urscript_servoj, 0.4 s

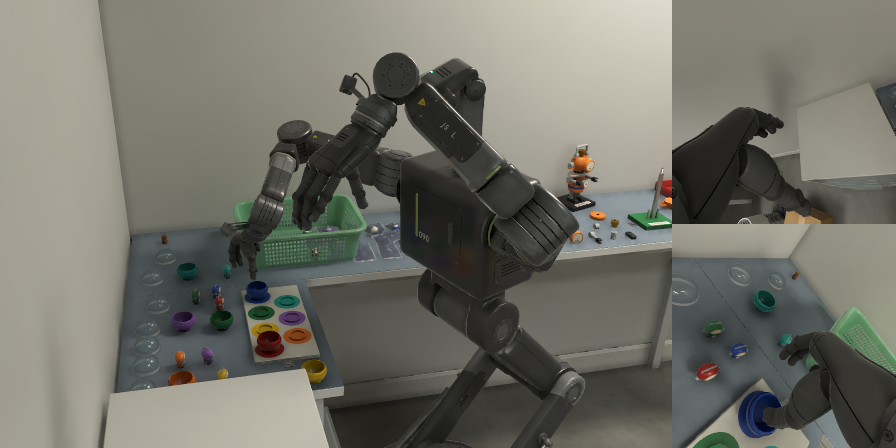R joints 104 75 -117 124 -121 103 -42, 352 -428 86, 0 1 -100, 4 -100 -1, 68, tips 14 5 124, 24 89 125, 6 89 126, -10 41 63, -22 40 56. L joints 129 37 -73 81 86 -105 44, 483 198 517, 0 0 -100, -100 0 0, 96, tips 15 12 123, 21 -106 124, 4 -106 125, -13 -107 122, -28 -104 102. Torso joints 273. Base. Camera 1013 1034 952, -49 -76 -42, -84 54 0
servoj([1.8212, 1.3059, -2.0391, 2.1694, -2.1179, 1.7911, -0.7396]) # right
rq_move(73) # right
set_thumb([0.014, 0.005, 0.124]) # right
set_index([0.024, 0.089, 0.125]) # right
set_middle([0.006, 0.089, 0.126]) # right
set_ring([-0.010, 0.041, 0.063]) # right
set_little([-0.022, 0.040, 0.056]) # right
servoj([2.2431, 0.6374, -1.2764, 1.4184, 1.5047, -1.8393, 0.7713]) # left
rq_move(0) # left
set_thumb([0.015, 0.012, 0.123]) # left
set_index([0.021, -0.106, 0.124]) # left
set_middle([0.004, -0.106, 0.125]) # left
set_ring([-0.013, -0.107, 0.122]) # left
set_little([-0.028, -0.104, 0.102]) # left
set_torso([0.273])
set_base([0.000, 0.000, 0.0000])

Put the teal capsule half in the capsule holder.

servoj([1.8733, 1.3314, -2.0808, 1.8601, -2.1387, 1.6493, -0.9780]) # right
set_thumb([0.015, 0.005, 0.124]) # right
set_ring([-0.010, 0.041, 0.066]) # right
set_little([-0.022, 0.040, 0.059]) # right
